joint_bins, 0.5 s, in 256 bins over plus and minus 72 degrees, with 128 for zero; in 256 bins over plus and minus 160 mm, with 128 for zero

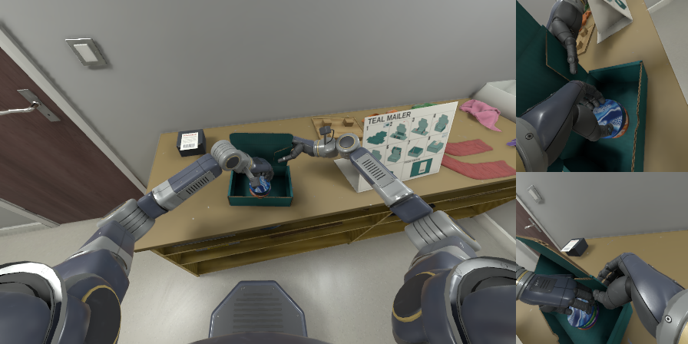R joints 48 59 -76 74 108 -51 6, 568 -87 939, -23 80 -56, 96 28 0, 11, tips 15 29 124, 21 55 124, 1 55 126, -13 54 124, -28 52 109. L joints 25 53 -73 88 52 -65 -1, 502 -18 863, 0 -1 -100, -58 81 -1, 45, tips 15 -17 124, 21 -77 125, 4 -77 125, -13 -77 122, -27 -79 109. Torso joints 558. Base. Head -1 51. Camera 108 -1 1414, 63 -1 -78, -1 -100 0

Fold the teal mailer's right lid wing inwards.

136 127 129 128 130 121 123 149 128 113 128 128 151 128 130 149 127 129 151 126 128 145 128 128 128 128 128 128 128 128 80 128 128 128 128 128 128 128 129 128 128 128 128 128 128 128 128 128 128 128 128 128
